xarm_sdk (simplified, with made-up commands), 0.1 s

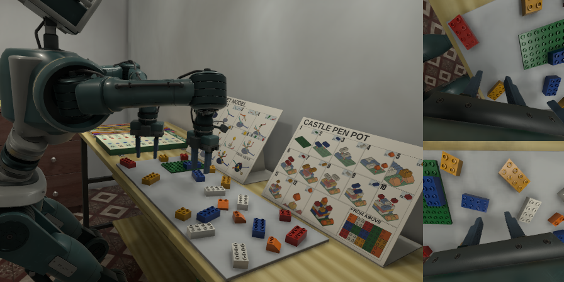R 448 -171 70, 0 1 -100, 23 -97 -1, 48. L 320 -11 82, 0 0 -100, 85 -53 0, 48. Base. Camera -106 -1029 441, 55 80 -26, 83 -55 8
right.set_servo_cartesian([448.5, -170.7, 69.9, -179.6, -0.2, 13.3])
right.set_gripper_position(373)
left.set_servo_cartesian([319.7, -10.6, 81.6, 179.9, 0.0, 57.8])
left.set_gripper_position(373)
base.move(0.0, 0.0, 0.0)

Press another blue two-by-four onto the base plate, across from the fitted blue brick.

right.set_servo_cartesian([430.1, -224.4, 68.9, -180.1, -0.1, 19.3])
left.set_servo_cartesian([342.3, -28.7, 77.6, 179.9, 0.0, 60.8])
base.move(-0.1, -0.1, 0.0)
